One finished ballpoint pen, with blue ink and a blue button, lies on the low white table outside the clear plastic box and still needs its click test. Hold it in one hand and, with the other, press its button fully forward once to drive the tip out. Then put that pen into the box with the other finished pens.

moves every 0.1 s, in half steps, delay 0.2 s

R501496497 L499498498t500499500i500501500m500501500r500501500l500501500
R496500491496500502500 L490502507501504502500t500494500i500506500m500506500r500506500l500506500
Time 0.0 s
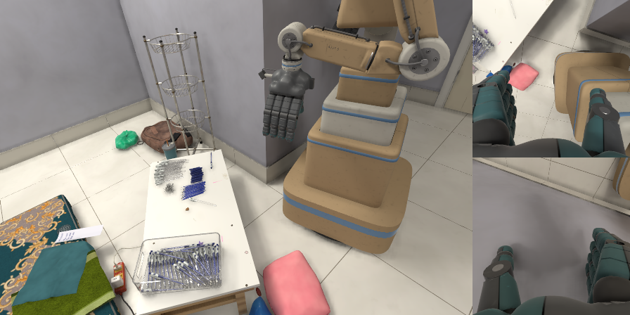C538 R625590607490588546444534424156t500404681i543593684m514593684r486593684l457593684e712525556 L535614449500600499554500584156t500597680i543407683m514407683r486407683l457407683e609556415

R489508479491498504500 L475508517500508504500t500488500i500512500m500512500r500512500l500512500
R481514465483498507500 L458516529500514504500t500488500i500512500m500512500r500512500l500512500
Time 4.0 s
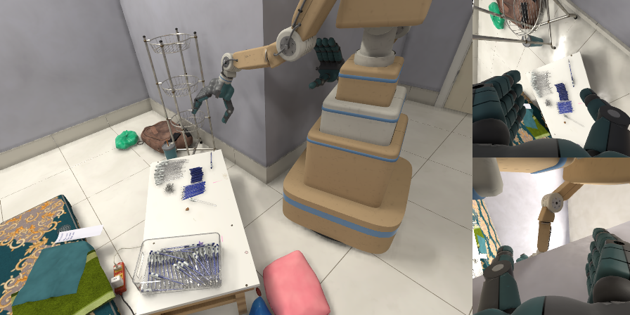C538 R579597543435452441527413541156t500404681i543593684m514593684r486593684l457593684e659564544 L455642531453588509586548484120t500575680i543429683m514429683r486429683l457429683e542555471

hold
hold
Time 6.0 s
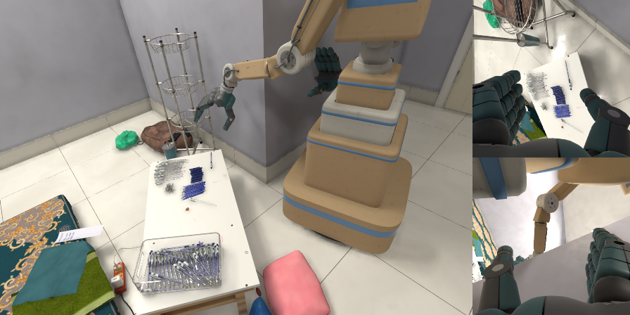C538 R579608542437448443530416545156t500404681i543593684m514593684r486593684l457593684e655574544 L455654530453588509586548484120t500575680i543429683m514429683r486429683l457429683e542565470

R501540497e499542503 L503540497e496544502
R500536500499500498500e501540502 L503538497e498544501
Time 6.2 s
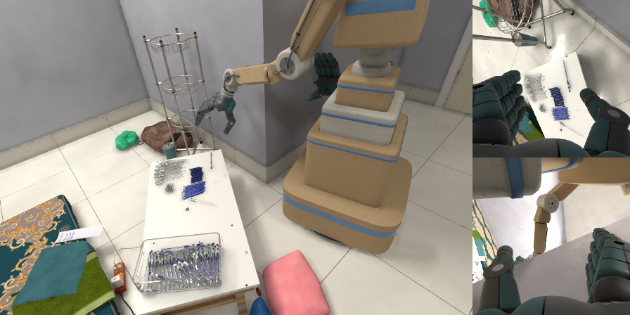C538 R579613542437448443530416545156t500404681i543593684m514593684r486593684l457593684e654579545 L455659530453588509586548484120t500575680i543429683m514429683r486429683l457429683e542570471

R500536500e501538502 L501536497e496542502
R501536497e499540503 L500536500e496542502
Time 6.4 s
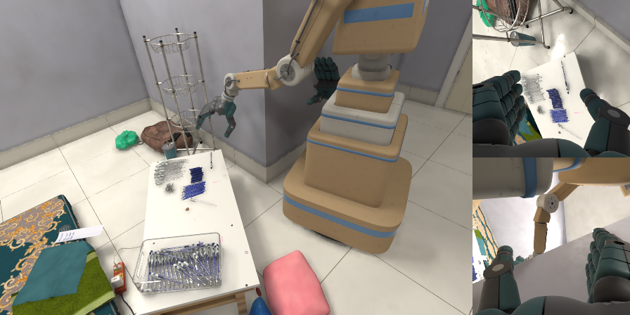C538 R579619542437448443529416545156t500404681i543593684m514593684r486593684l457593684e654585545 L456665530453588508586548484120t500575680i543429683m514429683r486429683l457429683e543578470

R501536497e501540502 L500534500e496544502
R501538497e499540503 L502538499e496546502
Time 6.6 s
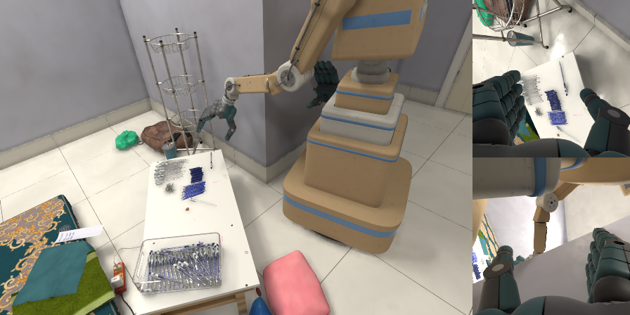C538 R579623542437448443529416545156t500404681i543593684m514593684r486593684l457593684e654590545 L456670530453588509586548484120t500575680i543429683m514429683r486429683l457429683e543583470

R502536499e499540503 L501538497e498544501
R500538500e497540503 L501538497e496544502
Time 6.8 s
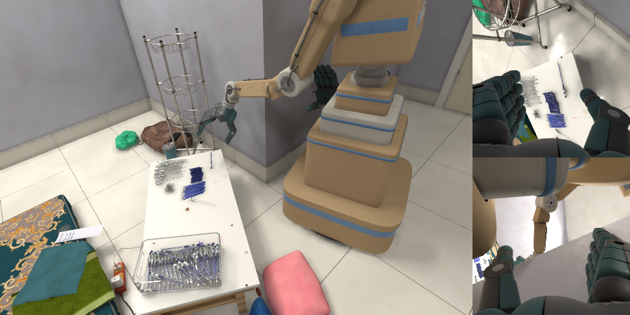C538 R579628542437448443529416545156t500404681i543593684m514593684r486593684l457593684e654594545 L456674530453588509586548484120t500575680i543429683m514429683r486429683l457429683e543588470

R499540498e495540504 L501538497e496544502
R501538497e497540503 L502538499e496544502
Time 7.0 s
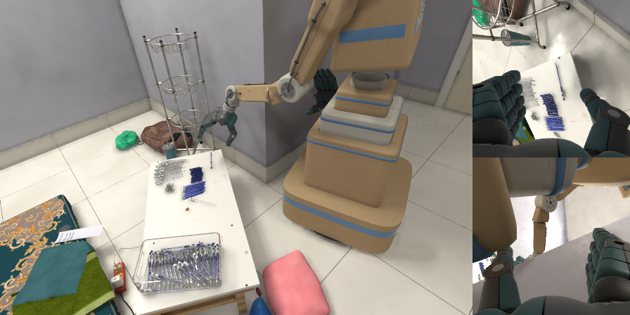C538 R579632542437448443529416545156t500404681i543593684m514593684r486593684l457593684e654598545 L456679530453588509586548484120t500575680i543429683m514429683r486429683l457429683e543593470

R501532497e501538502 L500532500e496544502
R500534500e499538503 L500534500e496544502
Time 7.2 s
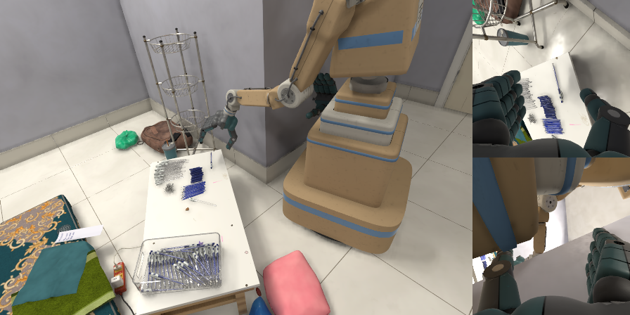C538 R579637542437448443529416545156t500404681i543593684m514593684r486593684l457593684e654603545 L456684530453588509586548484120t500575680i543429683m514429683r486429683l457429683e543598470

R500536500e497540503 L500536500500500500500e496544502
R499540498e497540503 L501538497e496546502
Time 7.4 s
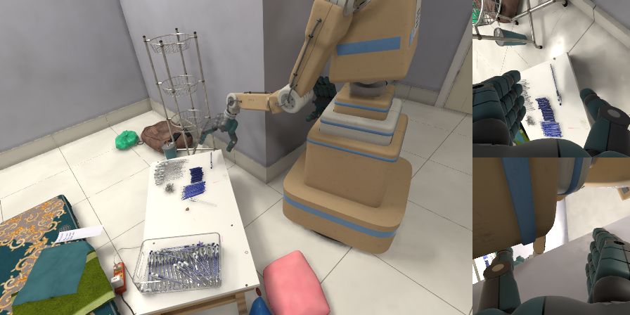C538 R579641542437448443529416545156t500404681i543593684m514593684r486593684l457593684e654607546 L456687530453588509586548484120t500575680i543429683m514429683r486429683l457429683e544603470

R501538497e497540503 L499536498e498546501
R502538499e497540503 L501538497e496546502
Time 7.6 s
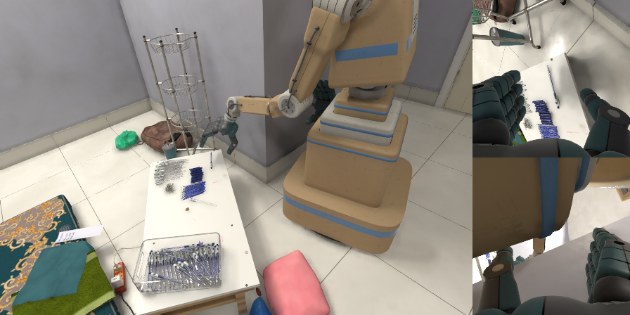C538 R579645542437448443529416545156t500404681i543593684m514593684r486593684l457593684e654611546 L456692530453588508586548484120t500575680i543429683m514429683r486429683l457429683e544609470

R500538500e498540505 L500536500e496546502
R500536500e497540503 L498534501e496546502
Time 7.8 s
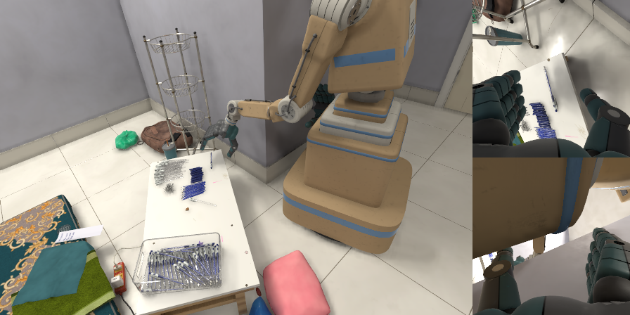C538 R579650542437448443529416545156t500404681i543593684m514593684r486593684l457593684e654616546 L456697530453588508587548484120t500575680i543429683m514429683r486429683l457429683e544614469

R499532498e501538502 L498530501e498546501
R499526498e508536499 L498524501e500546500
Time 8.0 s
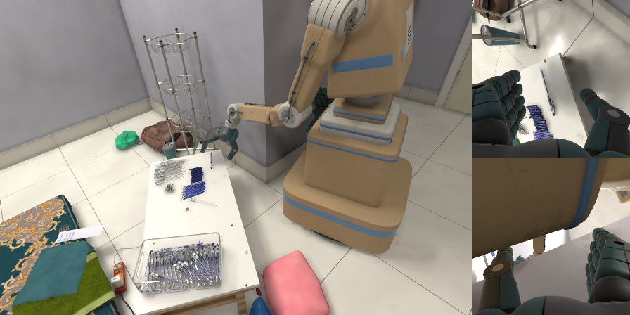C538 R579654542437448443529416545156t500404681i543593684m514593684r486593684l457593684e654620546 L456701530453588508587548484120t500575680i543429683m514429683r486429683l457429683e544619469

R498516501503500501500e506526499 L498512501e500534500
L498504501501500502500
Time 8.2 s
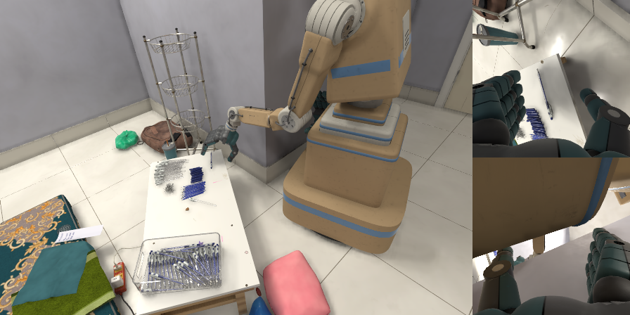C538 R579657542437448443529416545156t500404681i543593684m514593684r486593684l457593684e655624546 L455704530453588508586548484120t500575680i543429683m514429683r486429683l457429683e544624469

L498496501
L502498499
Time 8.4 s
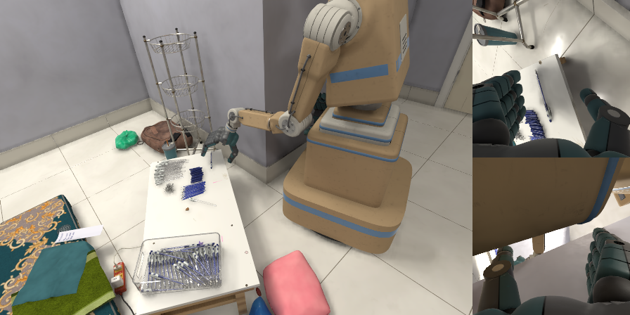C538 R578658542437448442529415544156t500404681i543593684m514593684r486593684l457593684e656625546 L455704530453588509586548484120t500575680i543429683m514429683r486429683l457429683e545626469

hold
hold
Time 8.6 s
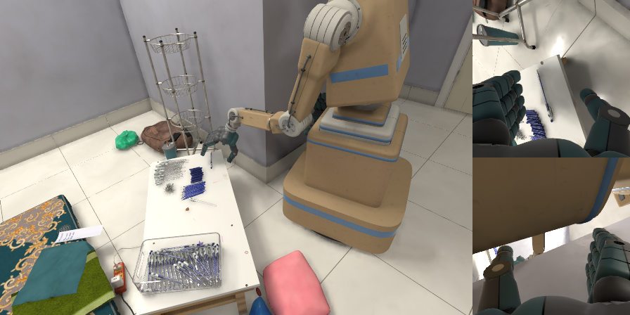C538 R579658542437448442529415544156t500404681i543593684m514593684r486593684l457593684e655625546 L455704530452587509586549484120t500575680i543429683m514429683r486429683l457429683e545626469

Lt500499500i500501500m500501500r500501500l500501500
L500502500500496496500t500498500
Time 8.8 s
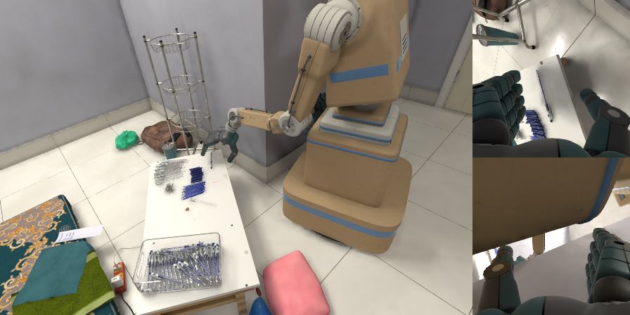C538 R579658542437448442529415544156t500404681i543593684m514593684r486593684l457593684e655625546 L455704530452587509586548484120t500575680i543429683m514429683r486429683l457429683e545626469

L496506502501492491500t500493501i500503500m500503500r500503500l500503500
L494508502499490487500t500497500
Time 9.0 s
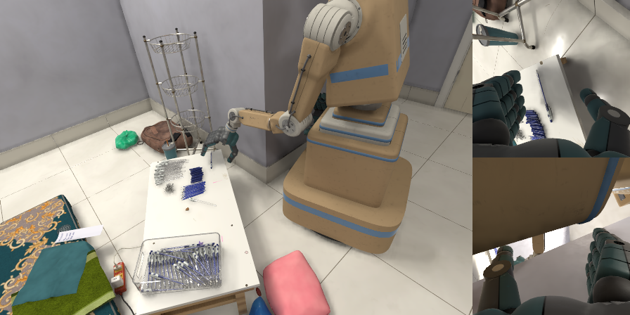C538 R579658542437448442529415544156t500404681i543593684m514593684r486593684l457593684e655625546 L455705530453588508587547485120t500574680i543429683m514429683r486429683l457429683e544626470

L494514502499488487500t500494500i500505500m500505500r500505500l500505500
L494522502498490490500t500495500i500505500m500505500r500505500l500505500
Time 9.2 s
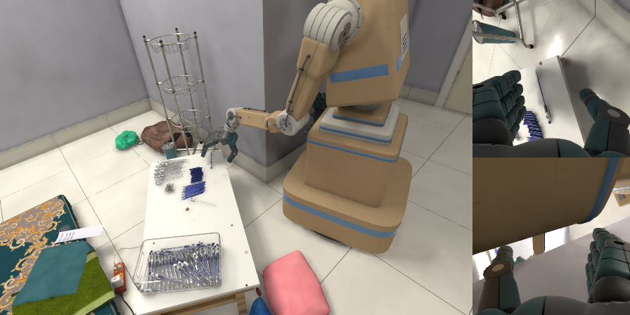C538 R579658542437448442529415544156t500404681i543593684m514593684r486593684l457593684e655625546 L454706531457590506589543489115t500572680i543431683m514431683r486431683l457431683e540625471

L496526502499494492500t500495500i500505500m500505500r500505500l500505500
L498520501499496494500t500495500i500505500m500505500r500505500l500505500
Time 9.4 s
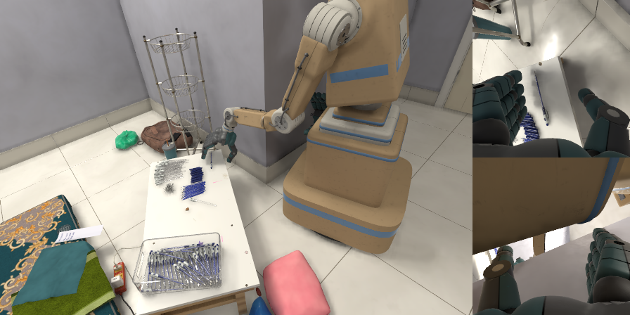C538 R579658542437448442529415544156t500404681i543593684m514593684r486593684l457593684e655625546 L454709531461592504591540492110t500569680i543433683m514433683r486433683l457433683e536623473

L502512499t500491500
L506504498501506502500t500498500
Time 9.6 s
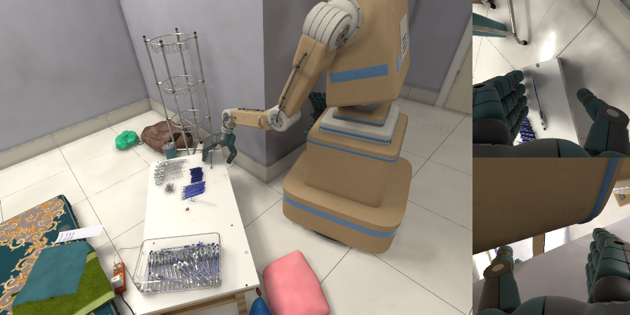C538 R579658542437448442529415544156t500404681i543593684m514593684r486593684l457593684e655625546 L454712531463593502593537494105t500567680i543436683m514436683r486436683l457436683e533622474

L510498493502510504500t500494500i500507500m500507500r500507500l500507500
L514496492502512504500t500495500i500512500m500512500r500512500l500512500
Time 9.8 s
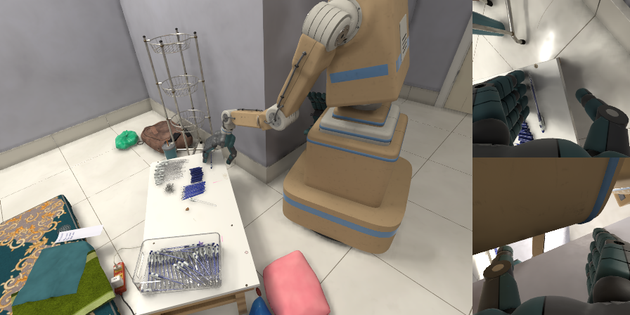C538 R579658542437448442529415544156t500404681i543593684m514593684r486593684l457593684e655625546 L454712531463593503592538492100t500564680i543437683m514437683r486437683l457437683e534622474

L517496493502514504500t500492500i500512500m500512500r500512500l500512500
L517496493500516504500t500488500i500512500m500512500r500512500l500512500
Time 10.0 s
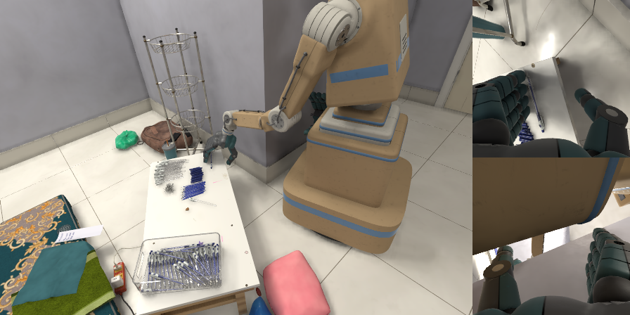C538 R579658542437448442529415544156t500404681i543593684m514593684r486593684l457593684e655625546 L455712530461592505591539488094t500562680i543442683m514442683r486442683l457442683e537623472

L516498491500516504500t500488500i500506500m500506500r500506500l500506500
L516498491502516506500t500488500i500509500m500509500r500509500l500509500
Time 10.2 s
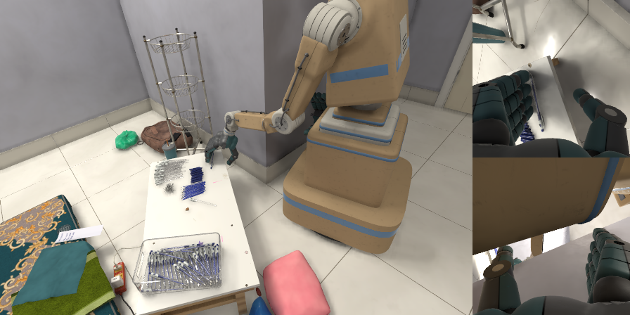C538 R579658542437448442529415544156t500404681i543593684m514593684r486593684l457593684e655625546 L457712530460591508590541483083t500558680i543449683m514449683r486449683l457449683e540625470

L516496491502514506500t500488500
L516494491502514504500t500488500i500511500m500511500r500511500l500511500
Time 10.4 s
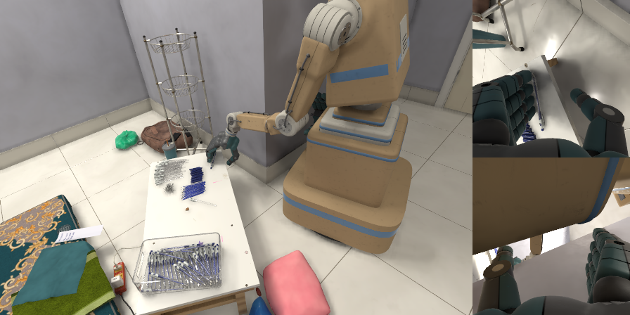C538 R579658542437448442529415544156t500404681i543593684m514593684r486593684l457593684e655625546 L458712529459591511588543478073t500551680i543452683m514452683r486452683l457452683e543626468

L514496492502514504500t500494499i500503500m500503500r500503500l500503500
L514496492502514504500t500486497i500506499m500506499r500506499l500506499
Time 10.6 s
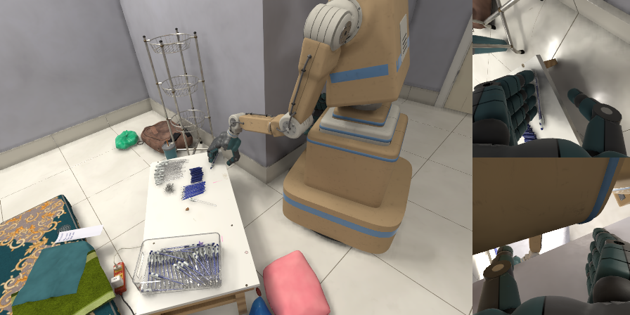C538 R579658542437448442529415544156t500404681i543593684m514593684r486593684l457593684e655625546 L460711528458590513586544473062t500545680i543457684m514457684r486457684l457457684e546627466

L514494492502514504500t500483496i500508499m500508499r500508499l500508499
L510492493502512504500t500477494i500511498m500511498r500511498l500511498
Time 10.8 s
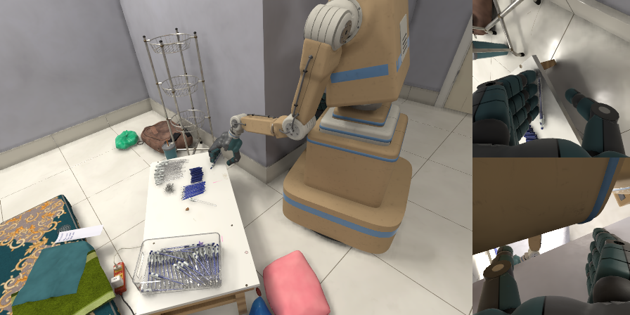C538 R579658542437448442529415544156t500404681i543593684m514593684r486593684l457593684e655625546 L462711528457589516583545469056t500541680i543460683m514460683r486460683l457460683e549628464

L508492494502510504500t500480495i500511498m500511498r500511498l500511498
L508494494502510504500t500504503i500500501m500500501r500500501l500500501
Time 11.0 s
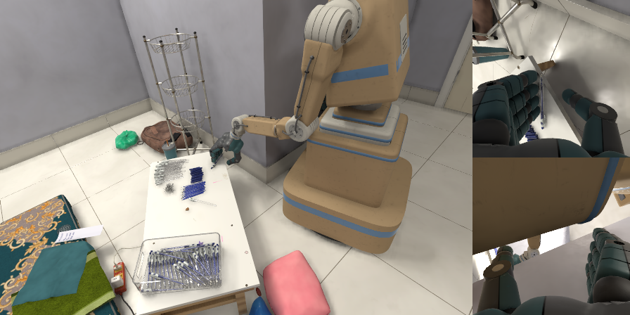C538 R579658542437448442529415544156t500404681i543593684m514593684r486593684l457593684e655625546 L463710527457588519581547465039t500531677i543466683m514466683r486466683l457466683e551628462

L505494496503508501500t500504505i500502502m500502502r500502502l500502502
L505494496502506499500t500504505i500506502m500506502r500506502l500506502
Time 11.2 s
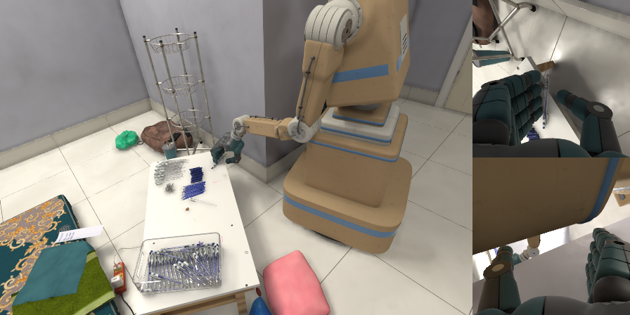C538 R579658542437448442529415544156t500404681i543593684m514593684r486593684l457593684e655625546 L464710526456588521579548462026t500523676i543470682m514470682r486470682l457470682e553629461

L503494497500506500500i500510501m500510501r500510501l500510501
Lt500497501i500505500m500505500r500505500l500505500
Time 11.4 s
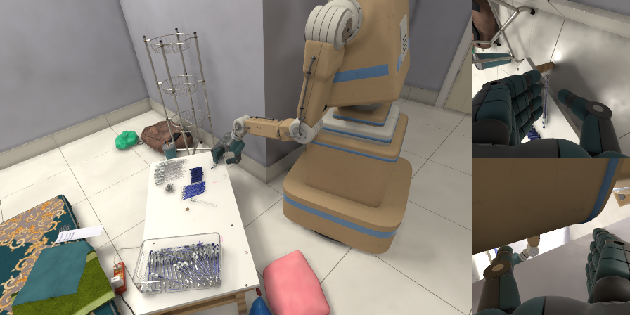C538 R579658542437448442529415544156t500404681i543593684m514593684r486593684l457593684e655625546 L464710526457588522578548460032t500528680i543471684m514471684r486471684l457471684e553629460

Lt500498500
Lt500491498i500503499m500503499r500503499l500503499
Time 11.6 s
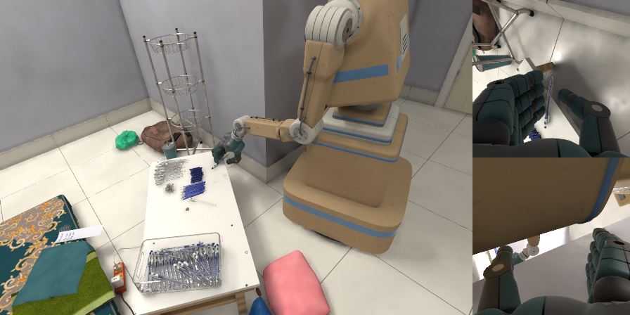C538 R579658542437448442529415544156t500404681i543593684m514593684r486593684l457593684e655625546 L464709526457588523577548459025t500527680i543476684m514476684r486476684l457476684e553629459

Lt500486495i500506498m500506498r500506498l500506498
Lt500484494i500508498m500508498r500508498l500508498
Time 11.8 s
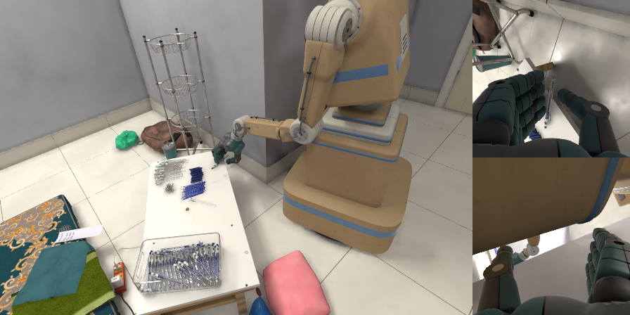C538 R579658542437448442529415544156t500404681i543593684m514593684r486593684l457593684e655625546 L464709526458588523577548459025t500526680i543476684m514476684r486476684l457476684e553629459

L504494498
L506492498t500504503i500500501m500500501r500500501l500500501
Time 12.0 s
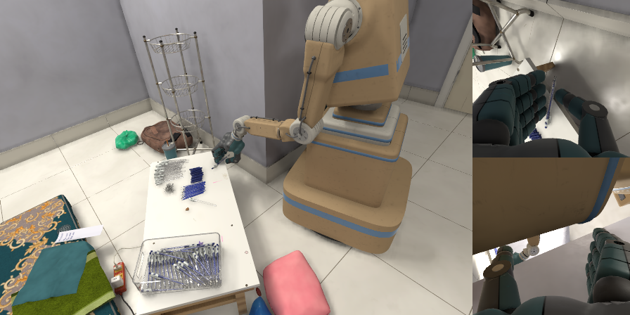C538 R579658542437448442529415544156t500404681i543593684m514593684r486593684l457593684e655625546 L464709526457587523577548459011t500517678i543480683m514480683r486480683l457480683e553629459

Lt500509504i500502501m500497501r500497501l500502501
L500494500
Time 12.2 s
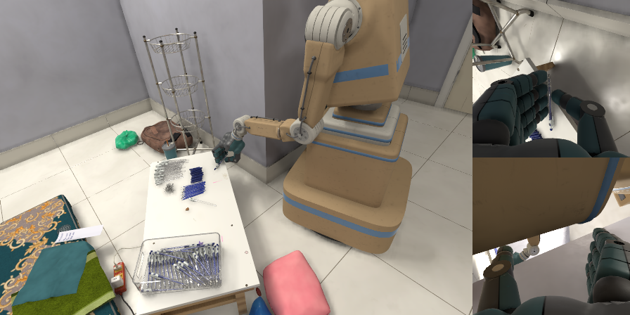C538 R579658542437448442529415544156t500404681i543593684m514593684r486593684l457593684e655625546 L465709526458588523577548459006t500514676i543482682m514482682r486482682l457482682e554629459

Li500504500l500504500
Lt500503501i500504500l500504500
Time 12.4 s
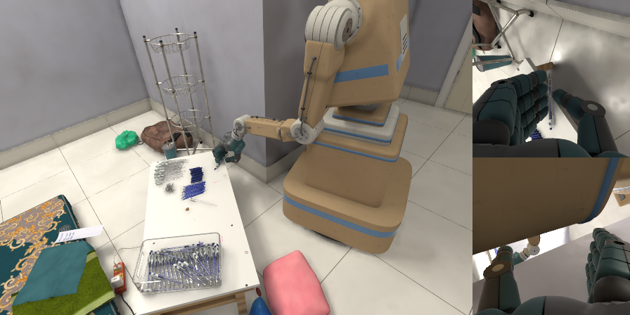C538 R579658542437448442529415544156t500404681i543593684m514593684r486593684l457593684e655625546 L465709526458588523577548459012t500519679i543481683m514481683r486481683l457481683e554629459

hold
hold
Li500504500l500504500
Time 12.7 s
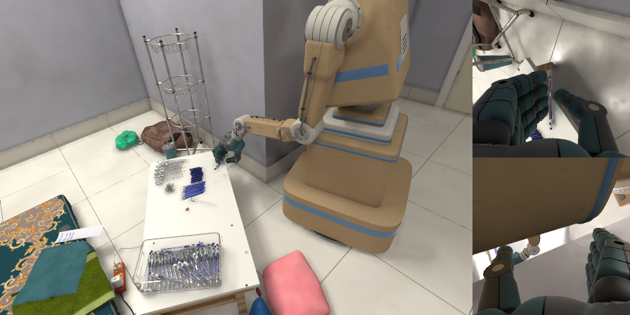C538 R579658542437448442529415544156t500404681i543593684m514593684r486593684l457593684e655625546 L465708526458588523577548459014t500522680i543482683m514482683r486482683l457482683e554629459

hold
Lt500497499i500501500m500501500r500501500l500501500
Lt500491497i500503499m500503499r500503499l500503499
Lt500496500i500504500m500504500r500504500l500504500
Lt500497501
Lt500499502i500503501m500503501r500503501l500503501
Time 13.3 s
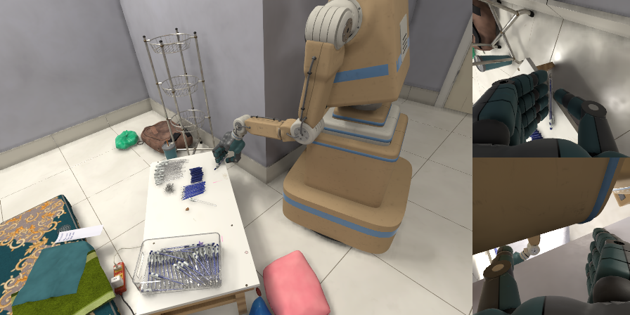C538 R579658542437448442529415544156t500404681i543593684m514593684r486593684l457593684e655625546 L465708526458588523577548459010t500519679i543483683m514483683r486483683l457483683e554629459

Lt500503501i500504500m500498500r500499500l500504500
Li500505500l500505500
